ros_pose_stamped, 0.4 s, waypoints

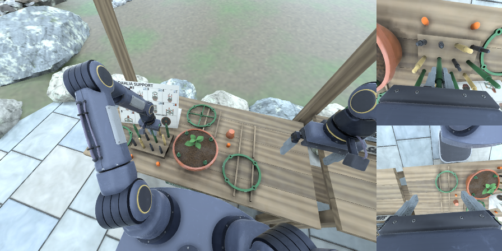R 321 -259 483, 0 0 -100, 0 100 0, 110. L 452 354 144, 1 0 -100, 0 100 0, 15. Base. Camera 43 21 899, 56 16 -81, 28 -96 0
right_pose: {position: {x: 0.3213, y: -0.2591, z: 0.4828}, orientation: {x: 0.000, y: -1.000, z: 0.001, w: 0.001}}
right_gripper: {position: 0.1100}
left_pose: {position: {x: 0.4517, y: 0.3535, z: 0.1438}, orientation: {x: 0.000, y: 1.000, z: 0.000, w: 0.004}}
left_gripper: {position: 0.0155}
base: {forward: 0.0000, left: 0.0000, turn_left: 0.000}

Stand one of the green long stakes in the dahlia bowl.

right_pose: {position: {x: 0.3207, y: -0.2592, z: 0.4832}, orientation: {x: 0.000, y: -1.000, z: 0.000, w: 0.000}}
left_pose: {position: {x: 0.4465, y: 0.3323, z: 0.2516}, orientation: {x: 0.000, y: 1.000, z: 0.000, w: 0.003}}
left_gripper: {position: 0.0000}
